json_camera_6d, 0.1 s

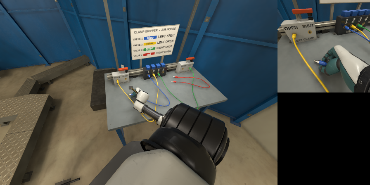R -56 21 871, -56 38 74, 33 -71 62, 9, tips 16 30 125, 15 64 125, 6 43 74, -10 40 66, -21 39 60. Base. Head -48 49. Camera 688, 0 -65 -76
{"arm": {"position": [-0.056, 0.021, 0.871], "rotation": [-0.762, -0.589, -0.270, 0.331, -0.713, 0.618], "gripper": 0.009, "thumb": [0.016, 0.030, 0.125], "index": [0.015, 0.064, 0.125], "middle": [0.006, 0.043, 0.074], "ring": [-0.010, 0.040, 0.066], "little": [-0.021, 0.039, 0.060]}, "base": [0.000, 0.000, 0.000], "head": [-0.839, 0.856]}

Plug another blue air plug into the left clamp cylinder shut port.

{"arm": {"position": [-0.056, 0.021, 0.871], "rotation": [-0.762, -0.589, -0.269, 0.332, -0.712, 0.618], "gripper": 0.003, "thumb": [0.015, 0.035, 0.124], "index": [0.015, 0.059, 0.125], "middle": [0.006, 0.044, 0.074], "ring": [-0.010, 0.040, 0.066], "little": [-0.021, 0.039, 0.060]}, "base": [0.000, 0.000, 0.000], "head": [-0.839, 0.856]}
